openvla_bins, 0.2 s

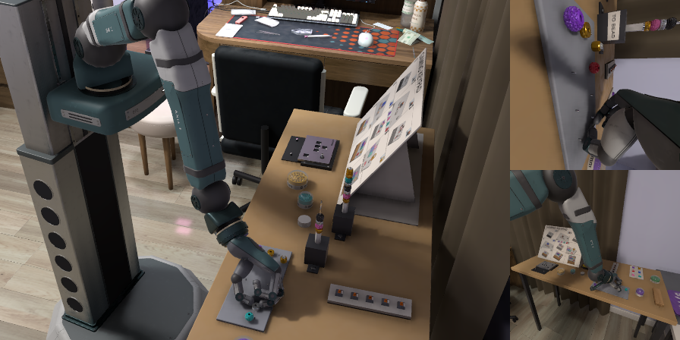R 3 267 1035, -11 98 -17, 99 9 -11, 2, tips 18 33 106, 18 58 108, 6 43 71. Camera 828, 1 -81 -58

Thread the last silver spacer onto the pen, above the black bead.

128 128 128 128 128 128 0 128 128 128 128 128 128 128 128 128
